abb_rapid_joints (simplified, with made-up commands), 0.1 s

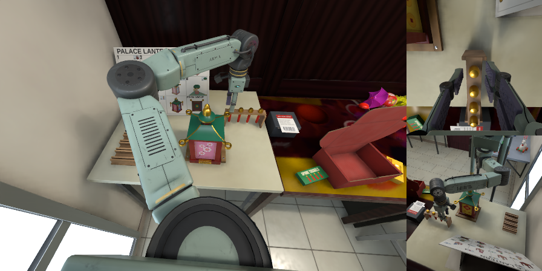R joints -38 107 89 90 -107 -91 36, 762 -86 119, 0 0 -100, 100 1 0, 38. Torso joints 603. Base. Camera 232 5 547, 63 4 -78, 7 -100 0
MoveAbsJ [-37.5,107.1,88.8,90.5,-107.1,-91.1,36.0], v10, fine, tool0;
g_MoveTo 38.4;
Set_torso [603.2];
Set_base [0.0,0.0,0.0];

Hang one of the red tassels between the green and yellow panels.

MoveAbsJ [-37.6,106.6,89.7,91.0,-106.5,-90.1,35.8], v80, fine, tool0;
g_MoveTo 10.4;
Set_base [-0.1,0.0,0.0];
